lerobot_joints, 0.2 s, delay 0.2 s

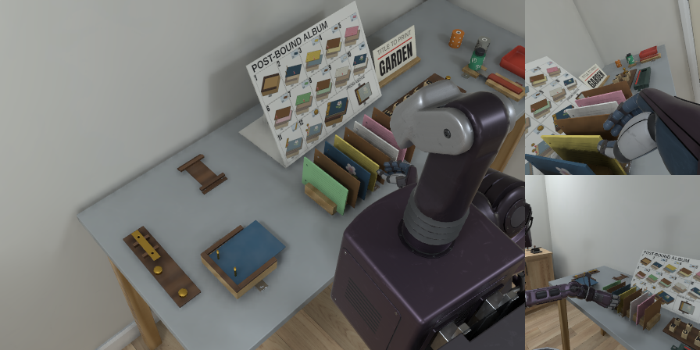R joints -23 7 17 113 -25 -27 115, 408 -338 911, 90 16 -41, 18 -98 0, 14, tips 13 26 105, 18 52 106, 3 53 105, -10 53 102, -23 55 92. Torso joints 770. Base. Camera -155 359 1895, 55 -34 -77, -53 -85 0
{"j1.pos": -23.4, "j2.pos": 7.5, "j3.pos": 16.6, "j4.pos": 113.4, "j5.pos": -24.8, "j6.pos": -27.3, "j7.pos": 115.2, "grip.pos": 17, "thumb_x.pos": 12.6, "thumb_y.pos": 25.9, "thumb_z.pos": 104.5, "index_x.pos": 17.8, "index_y.pos": 52.3, "index_z.pos": 105.6, "middle_x.pos": 3.4, "middle_y.pos": 52.6, "middle_z.pos": 105.3, "ring_x.pos": -10.4, "ring_y.pos": 53.4, "ring_z.pos": 102.4, "little_x.pos": -23.4, "little_y.pos": 54.8, "little_z.pos": 91.9, "t1.pos": 770.3, "forward.pos": 0.0, "left.pos": 0.0, "turn_left.pos": 0.0}

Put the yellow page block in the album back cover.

{"j1.pos": -17.9, "j2.pos": 6.0, "j3.pos": 15.7, "j4.pos": 107.9, "j5.pos": -26.6, "j6.pos": -26.4, "j7.pos": 114.1, "grip.pos": 17, "thumb_x.pos": 12.6, "thumb_y.pos": 25.9, "thumb_z.pos": 104.6, "index_x.pos": 17.8, "index_y.pos": 52.2, "index_z.pos": 105.7, "middle_x.pos": 3.3, "middle_y.pos": 53.3, "middle_z.pos": 105.4, "ring_x.pos": -10.4, "ring_y.pos": 53.4, "ring_z.pos": 102.4, "little_x.pos": -23.4, "little_y.pos": 54.6, "little_z.pos": 91.9, "t1.pos": 770.3, "forward.pos": 0.0, "left.pos": 0.0, "turn_left.pos": 0.0}
